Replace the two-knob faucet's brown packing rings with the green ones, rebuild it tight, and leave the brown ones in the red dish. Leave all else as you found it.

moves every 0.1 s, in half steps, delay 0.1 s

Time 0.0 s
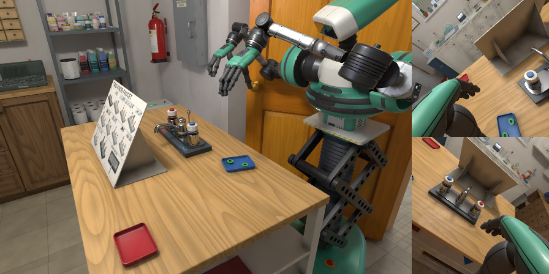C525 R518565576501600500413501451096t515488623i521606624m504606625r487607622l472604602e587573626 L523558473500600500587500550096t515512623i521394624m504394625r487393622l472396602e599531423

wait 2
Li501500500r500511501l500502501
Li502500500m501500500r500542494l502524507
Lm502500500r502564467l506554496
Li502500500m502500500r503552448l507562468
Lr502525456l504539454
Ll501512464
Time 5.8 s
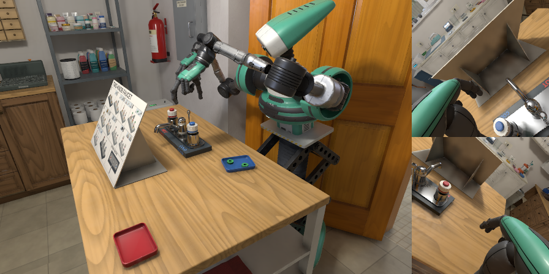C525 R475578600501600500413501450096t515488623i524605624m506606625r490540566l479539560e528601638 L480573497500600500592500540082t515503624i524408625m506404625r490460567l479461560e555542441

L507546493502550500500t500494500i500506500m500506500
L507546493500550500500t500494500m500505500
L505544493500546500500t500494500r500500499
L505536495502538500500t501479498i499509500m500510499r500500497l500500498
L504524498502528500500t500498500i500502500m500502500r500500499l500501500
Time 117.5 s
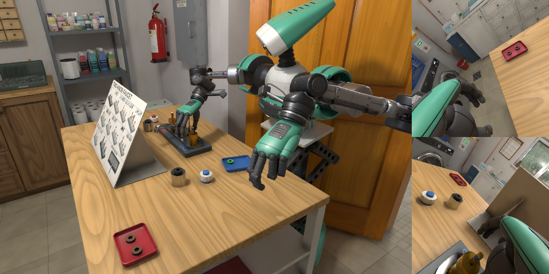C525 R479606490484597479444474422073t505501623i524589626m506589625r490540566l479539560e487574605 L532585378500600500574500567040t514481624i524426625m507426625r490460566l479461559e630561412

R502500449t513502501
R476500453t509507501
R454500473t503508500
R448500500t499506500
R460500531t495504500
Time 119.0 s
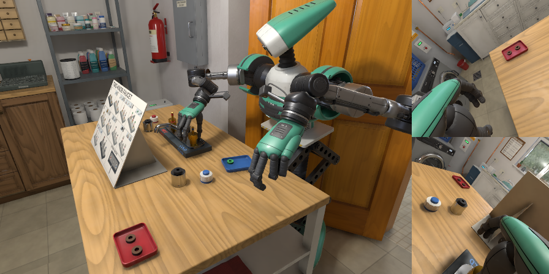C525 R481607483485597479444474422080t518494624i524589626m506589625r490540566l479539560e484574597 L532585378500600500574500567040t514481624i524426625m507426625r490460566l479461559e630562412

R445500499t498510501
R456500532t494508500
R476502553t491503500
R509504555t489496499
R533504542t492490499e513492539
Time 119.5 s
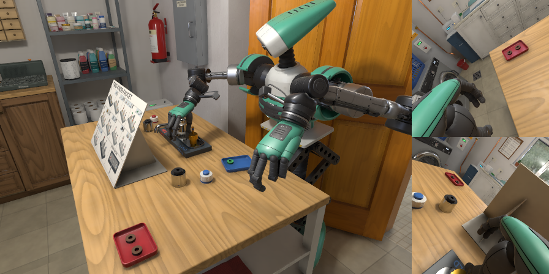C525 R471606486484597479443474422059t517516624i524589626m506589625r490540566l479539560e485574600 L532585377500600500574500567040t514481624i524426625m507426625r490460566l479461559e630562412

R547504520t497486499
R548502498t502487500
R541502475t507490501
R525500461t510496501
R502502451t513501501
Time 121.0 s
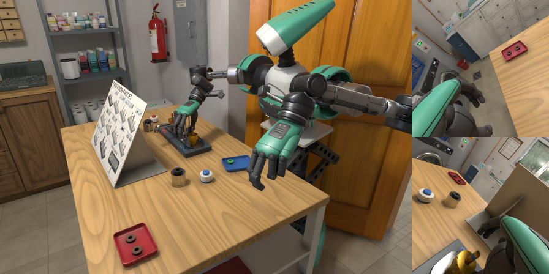C525 R478607492484596479443474422069t507505624i524589626m506589625r490540566l479539560e487574606 L531585378500600500575500567040t514481624i524426625m507426625r490460566l479461559e630561412

Rt506496500
Rt503502500
Rt502505500
R502502502502490500500i500497500m500496500
R505506505510458501500t500509501i500491500m500491500
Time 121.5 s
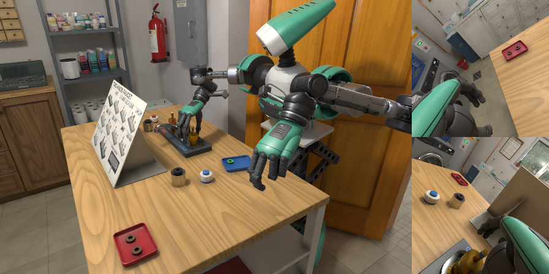C525 R481607491485597479444474421072t515503624i524589626m506589625r490540566l479539560e487574606 L532585378500600500574500567040t514481624i524426625m507426625r490460566l479461559e630561412

R505510509514428502500i500490500m500494500e512476529
R503510512514418502500t500506500i500496500m500495500e506476519
R501506512512418503500i500497500m500496500
R501506508514416502500t500503500
R500500500516412502500t500504500
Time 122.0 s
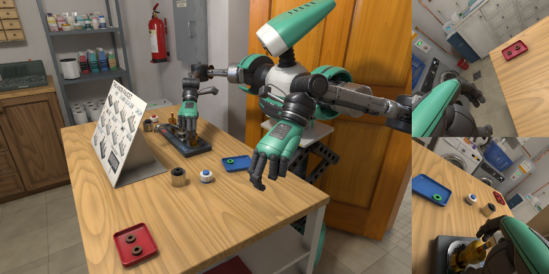C525 R482610494495599486506487401054t515511624i524580626m506580626r490540566l479539560e488570609 L532585378500600500574500567040t514481624i524426625m507426625r490460566l479461559e630562412

R501498496516406502500t501512499i500494499m500494499r500500499l500500499
R501498496516402502500t500503500i500499500m500500499r499500500l501500500
R502498498514420500500t501510499i500494500m500494499r500500499l500500499e484498417
R502500500508460501500t500499500i500499500m500499500r500500501l500500501
R500500500502492502500t500505500i500495500m500493501
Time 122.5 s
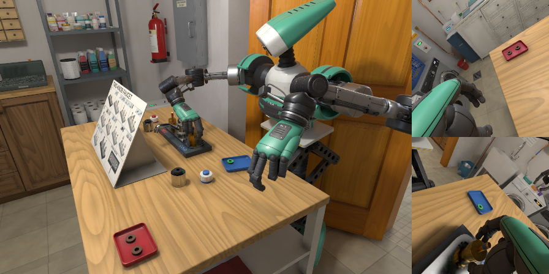C525 R482610494500600499574499433040t516520624i524575625m506575625r490540566l479539559e483572590 L532585377500600500574500567040t514481624i524426625m507426625r490460566l479461559e630561412

R500500502t499498501i500495500m500496501
Rm500496500
Ri500498500m500495500
Rt501517496i499493498m500492497r500500498l501500498
Rt503533490i498485496m499486495r500500497l501500497
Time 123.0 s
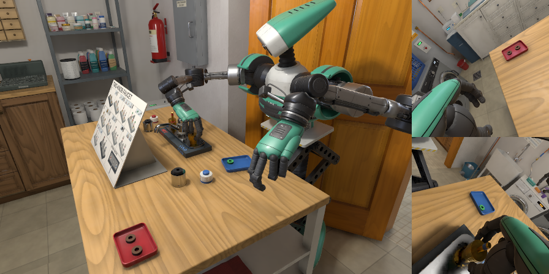C525 R483610494500600500575500433036t515519625i524571626m506569626r490540566l478539560e482572588 L532585378500600500574500567040t514481624i524426625m507426625r490460566l479461559e630561412

R500500502500512500500t504541483i498480493m499482491
R500498500500534500500m499482492r500500497l501500497
R500498500500550500500t504537486i497480494r500500497
R502498500500554500500t504528491i497484496m500485495l501500498
R502498500500554500500i497485496m500486495r500500497l500500498
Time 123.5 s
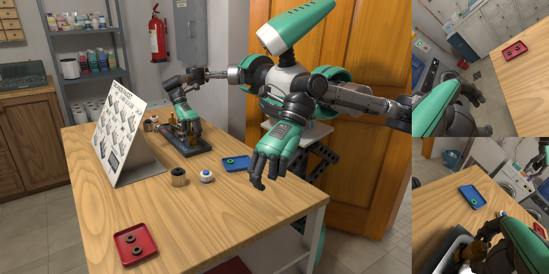C525 R482611494500600500554500416029t514524624i524569625m505568625r490540562l479539556e483571593 L532585378500600500574500567040t514481624i524426625m507426625r490460566l479461559e630561412

R500498500500554498500t504526492i498486497m500487496l500500498e508482533
R500498500500554498500t503523493i498488497m500489496r500500497l500500498
R502498500500554500500t503521494i498489497m500490496r500501497l500501498
R502500500500554500500t502519495i498490497m500491497
R502498500500554500500l500501499
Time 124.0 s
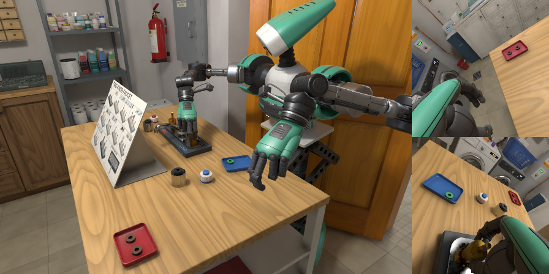C525 R482611494500600500506500400030t515523624i524569625m506567625r490540558l479540553e485568602 L532585378500600500574500567040t514481624i524426625m507426625r490460566l479461559e630561412

R502498500500554498500t503525493i498488497m500489496r499501499l500501499
R502500500500554498500t504531489i498484495m500486494
R502500500502554500500t505538485i498481494m500483492r500501499l500501499
R502500498502554500500m500482492r500502499e494486481
R502500498502556498500t506538485i497481494
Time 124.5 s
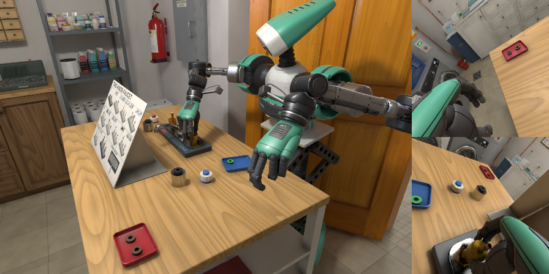C525 R482610494500600500457499410029t513523624i524568625m506567625r490542556l478541551e486566603 L532585378500600500574500567040t514481624i524426625m507426625r490460566l479461559e630561412

R502500500502556498500i497482494
R502500500502554500500t507535487i497484495m499484494
R502500500502554500500t507531489i497485496m499486495
R502500498502556500500t507528491i497487497m499488496
R502502498502556498500t506526493i498488497e491488447
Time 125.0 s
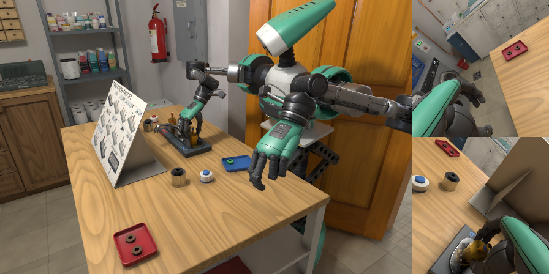C525 R482610494500600499418499443029t513523624i524568625m506567625r490543556l478542551e483564595 L532585378500600500574500567040t514481624i524426625m507426625r490460566l479461559e630561412

R502502498502554498500t506524493i498489497m500489496
R502502498502554500500t506522494m500490496
R502502498502544500500t506521494i498490497
Rt506524493i499489497
Rt506529491i498486496m500487495
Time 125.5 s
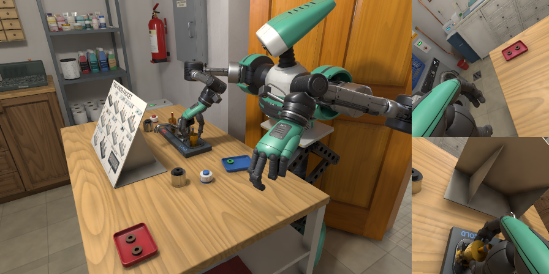C525 R482610494499600499401499484030t514523624i523568625m505567625r490543556l478542551e482562582 L532585378500600500574500567040t514481624i524426625m507426625r490460566l479461559e630561412

Rt507534488i498484495m500485494
Rt507535487i498483495m500484494
hold
R500500498500500500500
hold
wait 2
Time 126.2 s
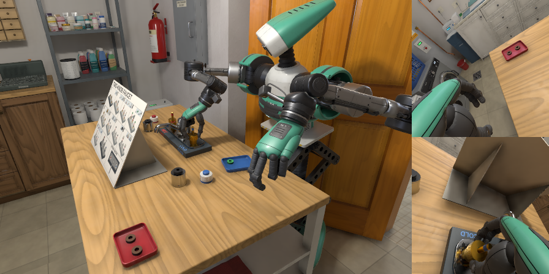C525 R482610495498600499401498484029t514523624i524568625m506567625r490543556l478542551e482562581 L532585378500600500574500567040t514481624i524426625m507426625r490460566l479461559e630562412

R502500498502502498500t504524493i498489497m500490496
R502502498504498498500t501506499i499497499m500497499
R502502498504466498500t500499500i500501500m500501500
R502500498502434498500t500499500i500501500m500501500
R502500500500420500500t500499500i500502500m500502500e509504573
R502500502498418500500t500498500i500502500m500502500
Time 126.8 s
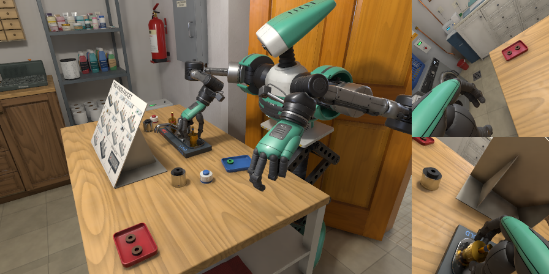C525 R482610494500600500411500454034t514521624i524570625m505570625r490543556l478542551e482563587 L532585378500600500574500567040t514481624i524426625m507426625r490460566l479461559e630561412

R500498502498418500500t500494500i500507500m500506500r500499502l500499501
R500498502500418500500m501508500r500500504l501497503
R498500502500418500500t501497500m501506500r500499504l501498505
R498500500498426500500t501506500i500496500m501497500r500498508l501499508
R498498500498456500500i500492500m500491500e503500512
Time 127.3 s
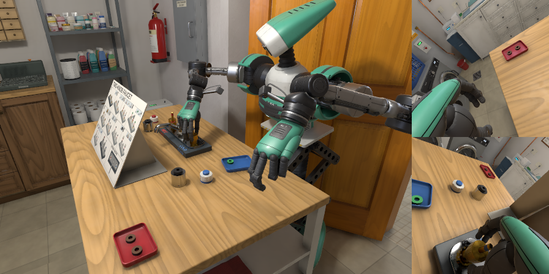C525 R483610494499600500468500405046t514516624i524577625m506578625r490542560l479539555e486566602 L532585378500600500574500567040t514481624i524426625m507426625r490460566l479461559e630561412

Rt500506500i500495500m500490500
Rt500505500i500495500m500495500l500500501
Rt500507499m500498499
Rt502523494i498489497m500491496r500500498l500500498
Rt504536486i497483494m499483492r500500497l501500497
R500500500500504500500t503530489i498485495m499486494
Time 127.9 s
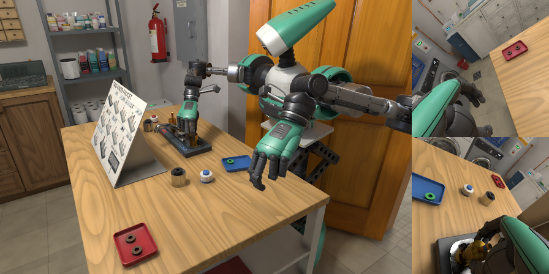C525 R483610494500600500480500402031t515523624i524569625m506569625r490540565l479539559e486566604 L532585378500600500574500567040t514481624i524426625m507426625r490460566l479461559e630562412

R500498500500522500500t503529490i498485496m500485495r500500497l501501497
R500498500500542500500t503530490i498484496r500500497
R500500500500552500500t503528491i498485496l500500498
R500500500500554498500r500500497l500500498
R500500500502554498500t503527491i498486496m499486495l500500498
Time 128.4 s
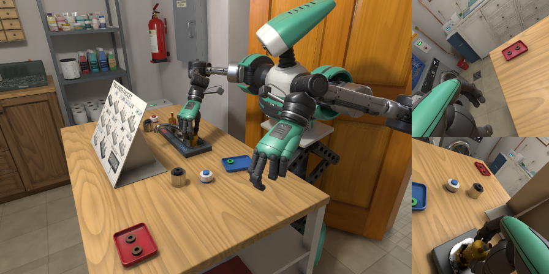C525 R483610494500600500450499413030t515524624i524569625m506569625r490540560l479540555e486565602 L532585378500600500574500567040t514481624i524426625m507426625r490460566l479461559e630562412

R500500500502552500500t503525492i498487496m499487495r500501497l500501498e491486463
R500500500500552500500t504526492l500501498
R500500500500554500500i497487497l500501498
R500502500502554500500t504524493i497489497m500488496r500501499
R500502500502554498500l500501499
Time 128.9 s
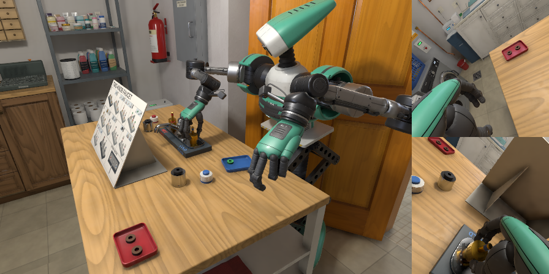C525 R483610494499600499415499448030t514524624i524569625m506569625r490541557l478541552e483563593 L532585378500600500574500567040t514481624i524426625m507426625r490460566l479461559e630561412

R500502500502554498500t504525493i498487497r499501499
R500502500502550500500t504529491i498486496m500486495r499501499e496492450
R500502502500530500500t505533488i498484495m500484494
R502502502500510500500t505534488i498483495r500501499
Rt506533488i497484495m499484494
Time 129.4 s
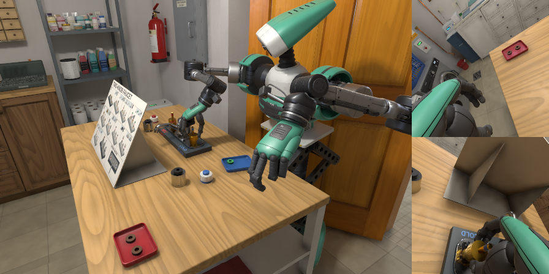C525 R482610494499600499401499484030t514524624i524568625m507569625r490542556l478542551e482562581 L532585377500600500574500567040t514481624i524426625m507426625r490460566l479461559e630562412

hold
Rt504525493i497488497m499488496
R500502500502502498500t501508498i500496499m500496499
R500502502500498498500t500499500i501500500m501500500
R500502502500466500500t500499500i501501500m501501500
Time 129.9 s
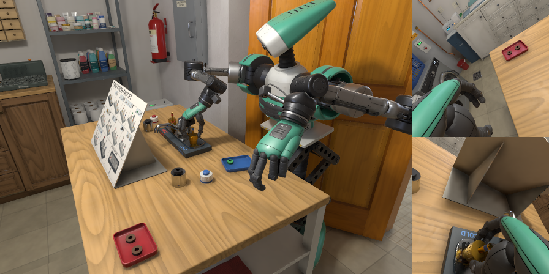C525 R482610494500600500401500485031t514523624i525569625m506569625r490543556l478542551e482562581 L532585378500600500574500567040t514481624i524426625m507426625r490460566l479461559e630562412

R500500500500434500500t500499500i500502500m501502500
R502500500500420500500t499498500i500502500m500502500e509504573
R502498502498418500500t500495500i500505500m500505500r500499502l500499501
R500496502498416500500t500494500i499506500m500506500l500500503
R500498500498416500500t501496500r500499505l500499504
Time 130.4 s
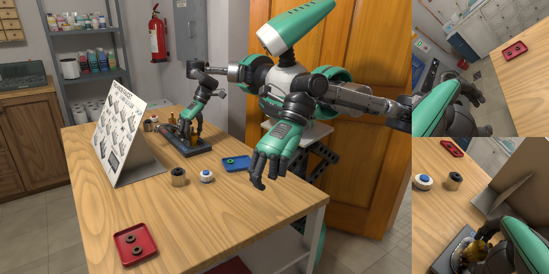C525 R483611495500600501429501430040t514518624i525573625m507574625r490542557l478541552e484563595 L532585378500600500574500567040t514481624i524426625m507426625r490460566l479461559e630561412

R498496498496418500500t501499500m500502500r500499503l501497504
R498498500496424500500t501505500i499496500m500497500r500498508l501498506e507508527
R498496500496454500500t500506500i500490500m499491500r500499506
Rt500506500i500495500m500490500
Rt500504500i500495500m500495500
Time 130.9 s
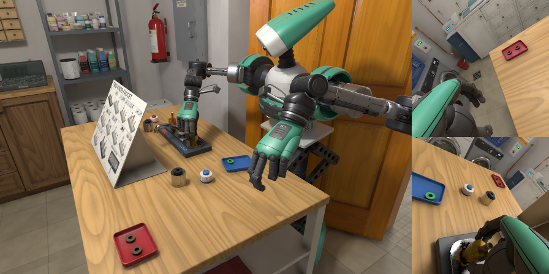C525 R482610494500600500480500402036t515520624i524571625m506572625r490540565l478539559e486566604 L532585378500600500574500567040t514481624i524426625m507426625r490460566l479461559e630562412

Rt500499500i500499500m500499500
Rt501515497i499492498m499493497r500500499l500500499
Rt503530491i498485496m499485494r500500497l501500497
R500500500500504500500t504535487i498482494m499482492
R500498500500522500500t503528491i498486496m500486495r500500497
R500498500502542500500t503528491i498484496m500485495r500500497l501500498
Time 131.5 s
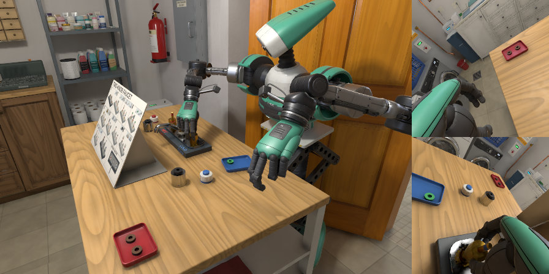C525 R482611494500600500477500403029t515524624i525568625m506568625r490540563l479539557e486566604 L532585378500600500574500567040t514481624i524426625m507426625r490460566l479461559e630562412

R502500500502552500500l501500498
R500500500500554500500t505531489i497483495m500483494r500500497l500500498
R500500502500554500500t507532488m499483493l500500498e495488472
R500500502500554500500t508532489r500501497l500500498
R498500502502554498500t510528491i496486496m499484494l500501498
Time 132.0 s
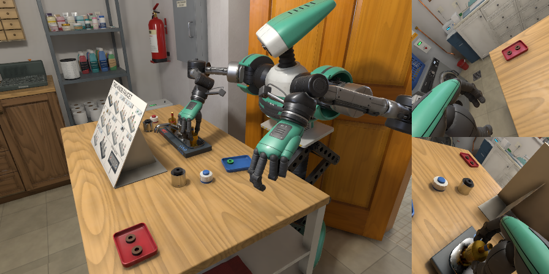C525 R483610494499600500435499424029t510524624i525567625m506569625r490540559l479539554e485564599 L532585377500600500574500567040t514481624i524426625m507426625r490460566l479461559e630562412

R498500502502552498500t511525492i497487496m500486495r500501498l500501498
R498500502502542500500t512522494i497489497m500488496
R498500502500528500500t513520495i497490497m499489496r500501499l500501499
R500500502500488500500t514519495l500501499 L500498502
Rt515520495m499488496r499501499
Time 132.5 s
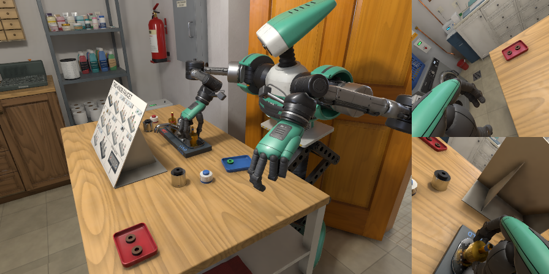C525 R483610494499600499414499449029t509524624i526567625m506569625r490542557l478541552e483563591 L532585377500600500574500567040t514481624i524426625m507426625r490460566l479461559e630561412

Rt514520495r499501499
hold
hold
R500498502t507511498i498494499m500494498
Rt500501500i500499500m500499500
R500496500t499499500i500501500m500501500
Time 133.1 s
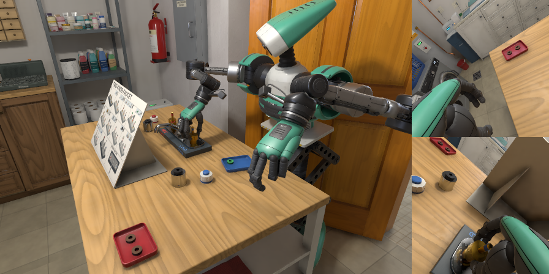C525 R483610494500600500418499442030t513523624i525568625m506569625r490542556l478541551e483564593 L532585378500600500574500567040t514481624i524426625m507426625r490460566l479461559e630561412

R500494500t500499500i500502500m500501500
R500490502t500499500i500502500m500502500
R500484502t501500500i500500499m500500499
R502470500t501495500i500505500m500505500r500499501l500500501
R502452498t502491500i499512500m500510500r500499504l500499504
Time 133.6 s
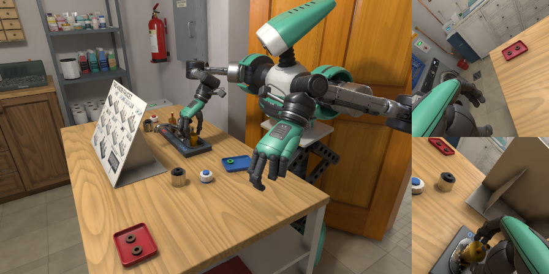C525 R482608494500600500418499443035t512521624i526571626m506572625r490542556l478541551e483563593 L532585378500600500574500567040t514481624i524426625m507426625r490460566l479461559e630561412

R499428492t502486500i498517500m500515500l500499503e501466492
R498420480500498500500t502490500i498512500m500510500r500499507l501498505
R492448451500488500500i499505500l501500503
R486490419500478500500r500499505l500500503
R484518403500474500500m500501500r500500502l500500502
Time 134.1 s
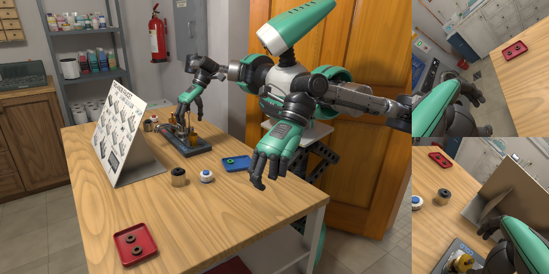C525 R482592489500600500420499440063t514508624i524587626m506586625r490541563l478540556e483556588 L532585378500600500574500567040t514481624i524426625m507426625r490460566l479461559e630561412

R484526399500474500500r500500502
R484528401498474500500e503512425
R484528401498474500500l501500501e507514429
R482530401498474500500e513518422
R482530401498474500500e519520421
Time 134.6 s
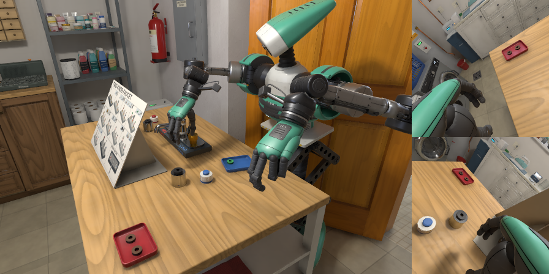C525 R477598462501600501437501423064t515507624i524586626m506586625r490540566l478540559e483559567 L532585378500600500574500567040t514481624i524426625m507426625r490460566l479461559e630561412

R484530405496476500500l500499501e523520423
R485526413496478500500
R488520435498484502500
R493514457498490502500
R495508478
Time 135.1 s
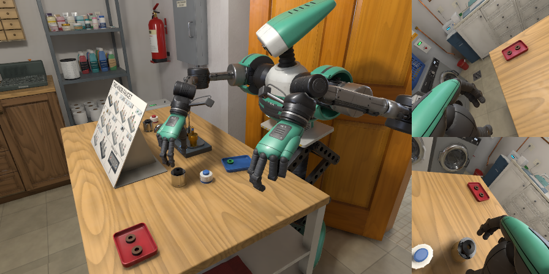C525 R472605439501600501454501411064t515507624i524586626m506586625r490540566l478539560e489564546 L532585377500600500574500567040t514481624i524426625m507426625r490460566l479461559e630561412

R497502494498498500500
hold
hold
R502514502
R504528501
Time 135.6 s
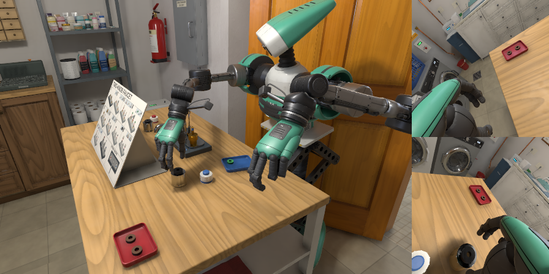C525 R472606436501600500457500410064t515507624i524586626m506586625r490540566l478539560e490565543 L532585378500600500574500567040t514481624i524426625m507426625r490460566l479461559e630561412

R504542501
R504548501t500503500i500498500m500497500
R502544502t500509500i500492500m500492500
R500530500t500512500i500489500m500488500
R500516500500502500500t500512500i500489500m500488500
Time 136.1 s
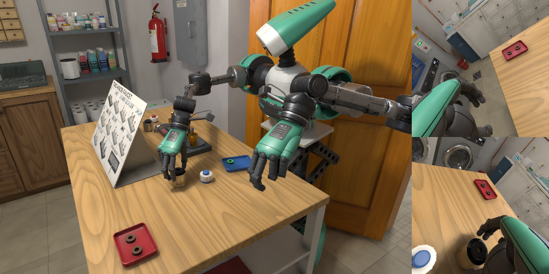C525 R473617437501600500457500410054t515512624i524582626m506582625r490540566l478539560e490571544 L532585378500600500574500567040t514481624i524426625m507426625r490460566l479461559e630561412

Rt500501500i500499500m500499500
Rt501504499i499499499m500499499r500500499l501501499
Rt501510498i499496499m500497498r500500497l501500497
Rt501513498i499494499m500494498
Rr500500497l501500497
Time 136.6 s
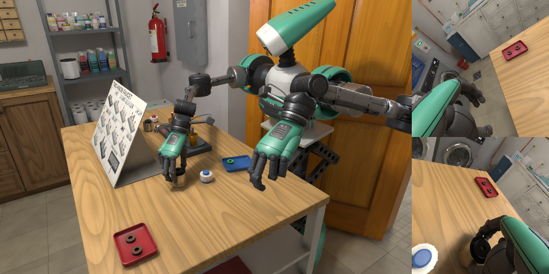C525 R473619436501600500456500410044t515518624i523577625m506576625r490540565l479539559e490571544 L532585378500600500574500567040t514481624i524426625m507426625r490460566l479461559e630561412

R500496502t501513498i500491499m500493499r500500497l501501497
R500480504e498484502
R501460510500502500500m500493499r500500497l500500498
R506442532500504502500r500500497l500500498
R511436557500504500500
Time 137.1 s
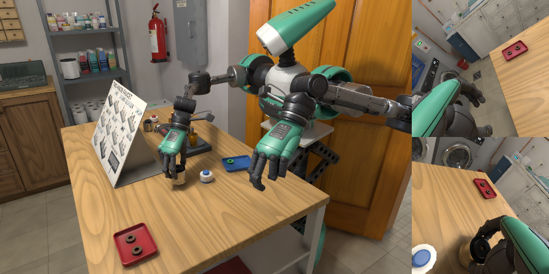C525 R473615437501600500455500410042t515518624i524576625m506575625r490540561l479540555e490568545 L532585377500600500574500567040t514481624i524426625m507426625r490460566l479461559e630561412

R512438577500506500500t501514498i499493499r500501497l500501498
R513444587500506500500
R515446589500506500500e480472581
R515446589502508500500e486472580
R515446589502508500500r500501499l500501499e491474578
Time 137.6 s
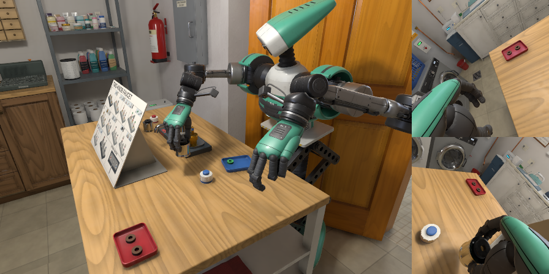C525 R476599457500600499450499413042t515518624i524576625m507575625r490541557l479541552e483561564 L532585378500600500574500567040t514481624i524426625m507426625r490460566l479461559e630561412

R515448591502506500500e496480579
R513446591502506500500e501478576
R513448589502508498500r499501499
R514450585502506500500
R513456575502506500500
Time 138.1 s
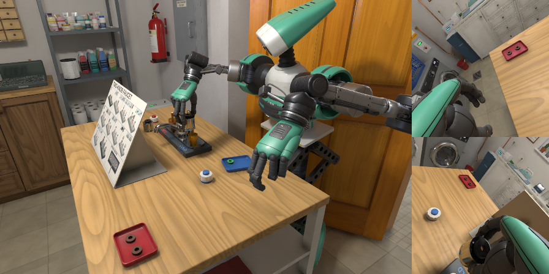C525 R480585481500600499444499417042t515518624i524576625m507575625r490542556l478542551e483556585 L532585378500600500574500567040t514481624i524426625m507426625r490460566l479461559e630561412

R509466557
R505476538502502500500
R502488520
hold
hold
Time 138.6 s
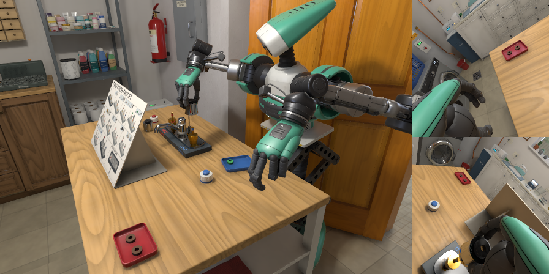C525 R482577494499600500441499419042t515518624i524576625m507575625r490542556l478542551e485554596 L532585378500600500574500567040t514481624i524426625m507426625r490460566l479461559e630561412

hold
R498522500
R496548500500500498500
R496574502
R498586502e502526514
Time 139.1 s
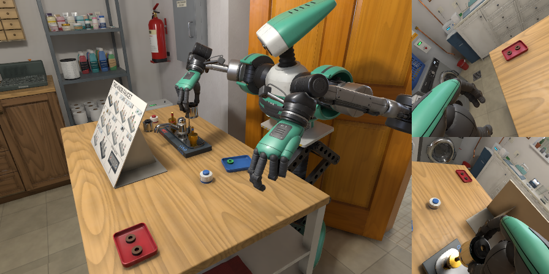C525 R482583494500600500442500419042t515518624i524576625m507575625r490542556l478542551e485556597 L532585378500600500574500567040t514481624i524426625m507426625r490460566l479461559e630561412

R500576500500502500500
R500552500
R502528500
R502508500
hold
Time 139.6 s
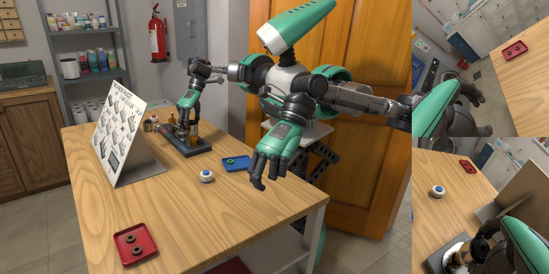C525 R482599495500600500441500419042t515518624i524576625m507575625r490542556l478542551e485562599 L532585378500600500574500567040t514481624i524426625m507426625r490460566l479461559e630561412

hold
R500498502
R500504502
R500508500
R498510500
R500510502
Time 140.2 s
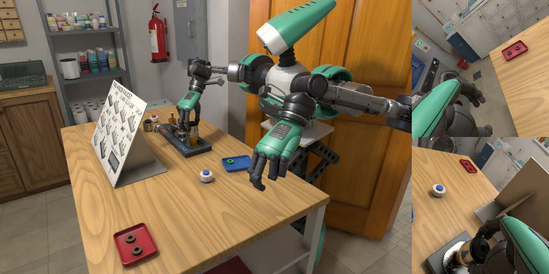C525 R482601495500600500441500419042t515518624i524576625m507575625r490542556l478542551e485563600 L532585378500600500574500567040t514481624i524426625m507426625r490460566l479461559e630561412

R500510502
R500510500
R500512500
R500512502
R498496500
